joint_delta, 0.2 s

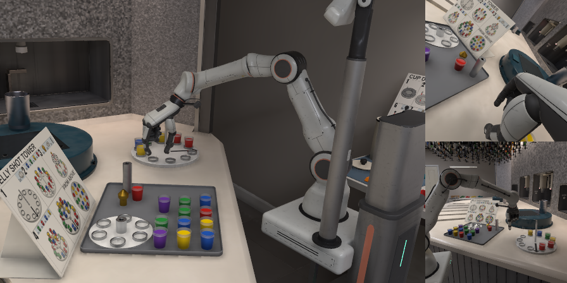R joints -16 26 86 23 61 -94, 648 291 104, 1 0 -100, 30 95 0, 29, tips 21 31 176, 21 102 178, 9 61 105, -14 57 94, -31 56 85. Torso joints 455. Camera -687 1247 719, 69 -64 -33, -66 -74 6

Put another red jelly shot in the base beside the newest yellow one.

R487504495490561418499t500500500i500499500m500500500r500500500l500500500
